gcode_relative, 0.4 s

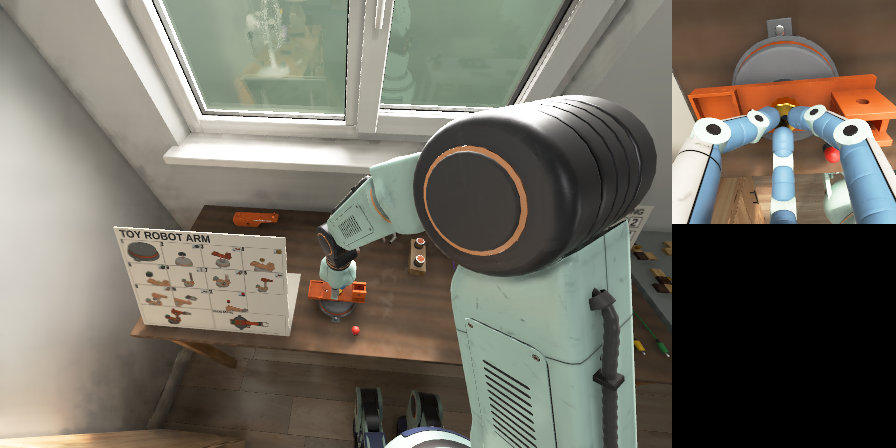R 342 230 77, 0 1 -100, -59 -81 -1, 8, tips 0 -13 147, 11 6 148, -10 5 147. Base. Camera 52 215 724, 62 4 -78, 6 -100 0

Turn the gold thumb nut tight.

G91 G1 X0.0 Y0.1 Z0.2 A0.0 B0.0 C1.5 S6.9
M100 (index) -1.4 -0.6 0.0
M100 (middle) 0.8 1.0 -0.3
